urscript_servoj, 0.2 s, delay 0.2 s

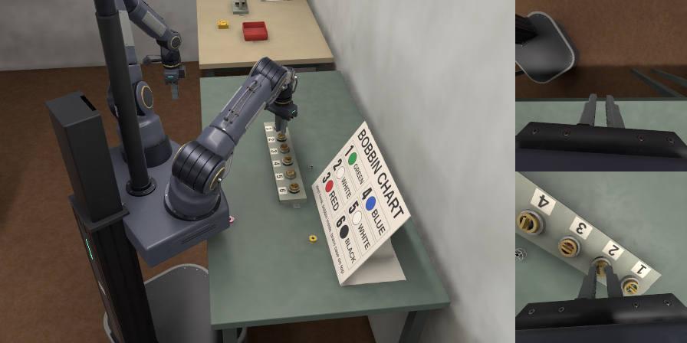R joints -24 78 5 52 -27 62 32, 571 85 72, 0 0 -100, -17 99 0, 15. L joints 43 12 10 121 -30 40 -46, 311 399 162, 0 0 -100, 58 82 0, 15. Torso joints 580. Base. Camera -406 -1085 1155, 45 61 -65, 80 -59 0
servoj([-0.4269, 1.3644, 0.0945, 0.9075, -0.4668, 1.0798, 0.5499]) # right
rq_move(221) # right
servoj([0.7536, 0.2076, 0.1828, 2.1122, -0.5268, 0.6914, -0.8096]) # left
rq_move(220) # left
set_torso([0.580])
set_base([0.000, 0.000, 0.0000])

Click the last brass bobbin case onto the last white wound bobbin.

servoj([-0.5010, 1.1446, 0.0899, 1.2286, -0.4562, 1.0087, 0.6674]) # right
rq_move(128) # right
set_base([0.000, 0.000, 0.0002])
